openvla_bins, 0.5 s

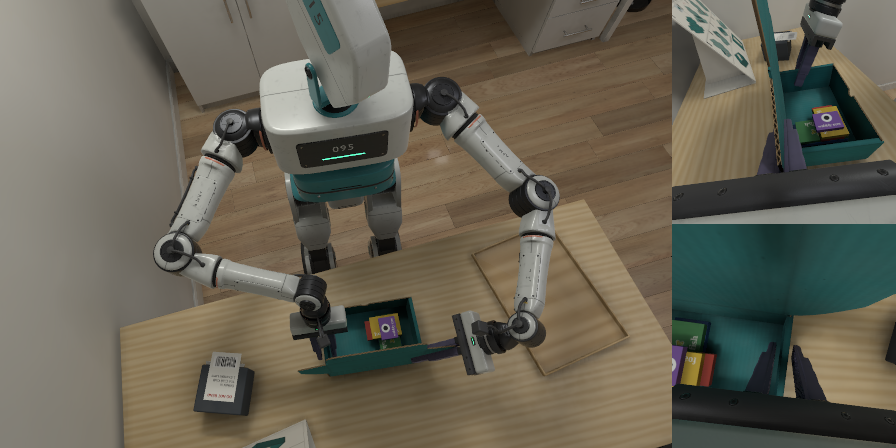R -24 330 1095, 12 71 70, -99 15 1, 26. L 192 313 1008, -77 37 52, -14 -89 43, 2. Base. Camera 1174, -7 -43 -90

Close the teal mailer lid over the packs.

114 101 67 120 105 96 51 128 128 128 128 128 128 0 128 128 128
